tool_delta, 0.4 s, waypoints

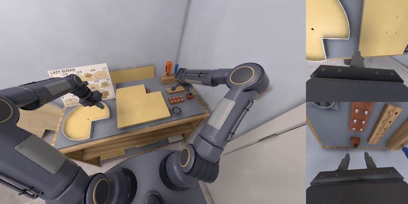R 267 565 574, 44 83 35, -51 -10 85, 46. L -329 539 380, 25 97 6, 93 -26 25, 0. Base. Head -14 52. Camera 739, 0 79 62, 100 0 0

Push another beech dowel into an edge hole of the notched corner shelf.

R478586621495460480500 L499501499500500500500 B500500500
